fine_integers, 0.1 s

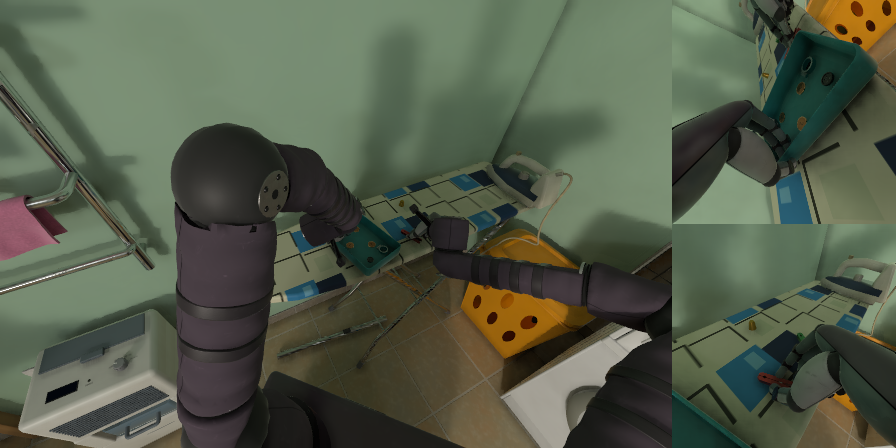R 684 -7 800, 19 46 -87, 92 -39 -1, 1, tips 16 29 140, 15 53 141, 7 36 72, -9 33 63, -22 33 56. L 569 219 812, 25 40 -88, -85 53 0, 0, tips 15 -33 139, 21 -48 140, 4 -47 140, -12 -47 136, -27 -45 121. Camera 49 27 1448, 66 23 -72, 33 -94 0
68370,-683,79979,-23183,-15359,-6192,74,1577,2871,13976,1538,5321,14092,718,3569,7174,-864,3329,6265,-2213,3288,5610,56865,21859,81221,-13102,23573,3287,0,1464,-3299,13933,2072,-4785,14002,433,-4679,14009,-1242,-4714,13629,-2728,-4545,12072

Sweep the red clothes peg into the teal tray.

68366,-732,80180,-23193,-15363,-6192,0,1544,3636,13799,1605,4584,13802,718,3669,6874,-861,3349,6121,-2210,3319,5486,56874,21865,81229,-13119,23556,3287,57,1448,-4003,13735,2061,-4678,13963,456,-4202,13748,-1275,-4585,13570,-2728,-4620,12072
